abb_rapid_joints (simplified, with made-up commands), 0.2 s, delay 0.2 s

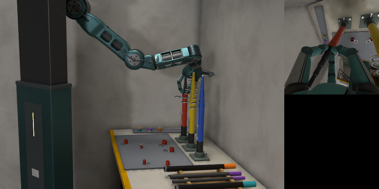R joints 56 43 60 55 -89 133, 482 -339 259, 18 38 -91, -97 -7 -22, 13, tips 0 -19 153, 6 3 148, -16 9 152. Torso joints 734. Base. Camera -1061 -1233 548, 79 60 -17, 61 -80 1
MoveAbsJ [55.7,43.3,60.5,54.7,-89.1,133.0], v10, fine, tool0;
g_MoveTo 13.0;
Set_thumb [0.0,-19.2,152.7];
Set_index [5.6,3.2,148.2];
Set_middle [-16.2,9.4,152.4];
Set_torso [734.2];
Set_base [0.0,0.0,0.0];

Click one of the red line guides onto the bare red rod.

MoveAbsJ [55.1,44.0,53.6,54.7,-85.9,128.6], v150, fine, tool0;
g_MoveTo 9.5;
Set_thumb [0.0,-15.0,150.6];
Set_index [8.3,4.9,150.4];
Set_middle [-12.2,5.4,150.4];
